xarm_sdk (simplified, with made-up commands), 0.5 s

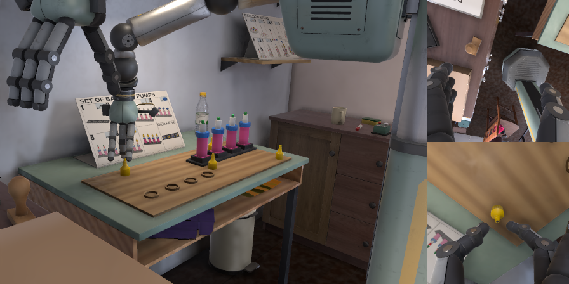R 620 -73 81, 0 0 -100, -57 82 0, 26, tips 0 -23 145, 23 103 129, 0 21 147, -23 102 130. L 333 354 323, 0 0 -100, 0 -100 0, 126, tips 0 76 145, 23 -74 147, 0 -74 147, -23 -74 147. Base. Camera -74 724 398, 44 -86 -26, -88 -47 5
right.set_servo_cartesian([620.3, -73.2, 81.0, 179.9, 0.3, -145.4])
right.set_gripper_position(173)
right.move_thumb(0.0, -22.6, 145.3)
right.move_index(23.0, 102.5, 129.3)
right.move_middle(0.0, 20.8, 146.9)
right.move_ring(-23.0, 102.3, 129.5)
left.set_servo_cartesian([333.0, 354.2, 322.8, 179.9, 0.1, 0.0])
left.set_gripper_position(850)
left.move_thumb(0.0, 75.7, 144.9)
left.move_index(23.0, -74.1, 146.5)
left.move_middle(0.0, -74.1, 146.5)
left.move_ring(-23.0, -74.1, 146.5)
base.move(0.0, 0.0, 0.0)

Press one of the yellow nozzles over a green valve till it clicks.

right.set_servo_cartesian([620.0, -73.5, 47.4, 180.4, -0.1, -145.4])
right.set_gripper_position(49)
right.move_thumb(0.0, -12.6, 145.3)
right.move_index(23.0, 101.9, 129.6)
right.move_middle(0.0, 10.7, 146.9)
right.move_ring(-23.0, 102.2, 129.6)
left.set_servo_cartesian([333.1, 353.9, 322.8, 180.0, 0.1, 0.0])
